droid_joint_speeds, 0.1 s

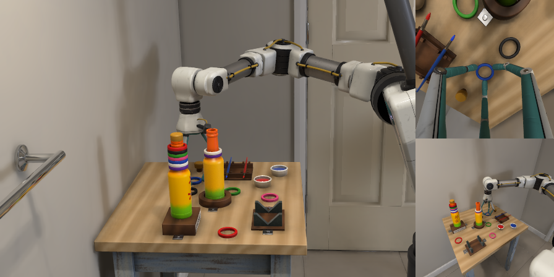R joints 119 38 -98 104 98 -87 50, 673 -140 11, 0 0 -100, 97 26 0, 42, tips 0 -27 199, 24 14 199, -25 14 199. Torso joints 137. Camera 337 1419 636, 17 -94 -30, -98 -17 -5

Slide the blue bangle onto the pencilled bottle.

[0.04, 0.00, 0.03, -0.02, 0.05, -0.05, -0.01, 0.85, 0.000, 0.000, 0.000, 0.000, 0.000, 0.000, 0.000, 0.000, 0.000, 0.000]
